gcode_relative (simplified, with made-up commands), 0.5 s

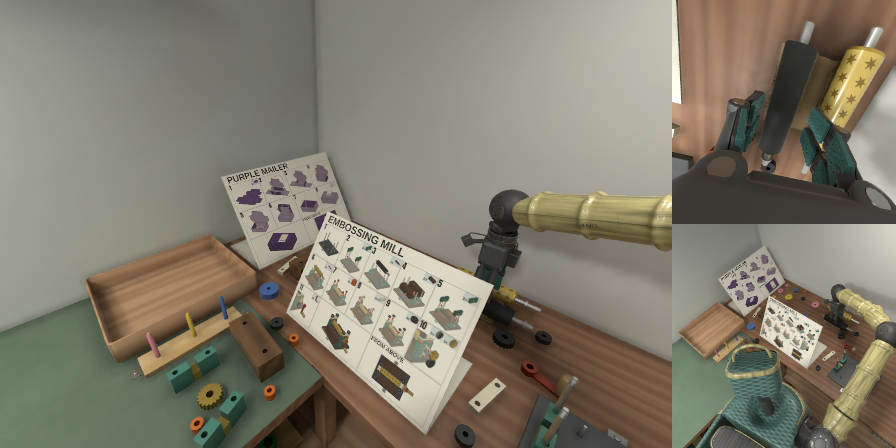R 848 45 85, 0 1 -100, 98 -21 0, 58. Base. Camera 127 50 597, 74 48 -47, 55 -84 0

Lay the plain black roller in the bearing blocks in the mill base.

G91 G1 X-0.5 Y0.8 Z-33.5 A0.1 B0.0 C-0.5 S58.4
